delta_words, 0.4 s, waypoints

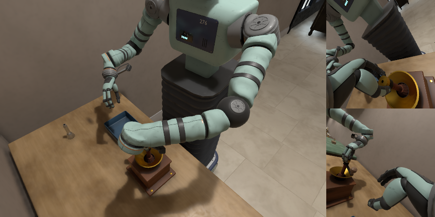R -213 592 611, 25 85 -47, -30 -39 -87, 46, tips 13 10 104, 20 69 105, 5 69 105. L -64 620 421, -1 100 1, -9 1 -100, 23, tips 13 -21 105, 20 -56 106, 5 -57 105. Base. Camera 1653, -1 72 70, 100 1 0

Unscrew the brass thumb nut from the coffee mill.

R away 1 open 1t500500500i500500500m500500500 L left 1 up 1 away 2 tipnear 1 ccw 7 tipright 1 close 17t501485496i499506498m500506498 B500500500
